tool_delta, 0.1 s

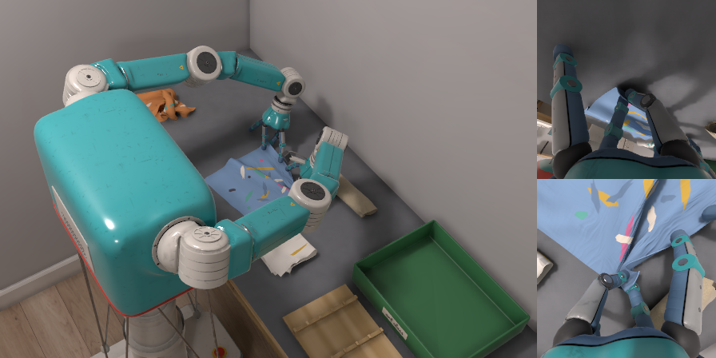R 124 1458 1217, -29 95 6, 80 21 57, 0, tips 0 -4 124, 76 0 122, 0 6 128, -85 0 118. L 20 1463 1390, -31 91 -29, 76 42 49, 0, tips 0 7 125, 85 0 117, 0 -5 127, -75 0 122. Base. Camera 1484, 1 76 65, 100 -2 0

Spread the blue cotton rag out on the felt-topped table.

R500500500500500500501t500519487i500500500m500466478r499500500 L499509498493500500501t500477485i500500500m500534477r500500500 B500500500
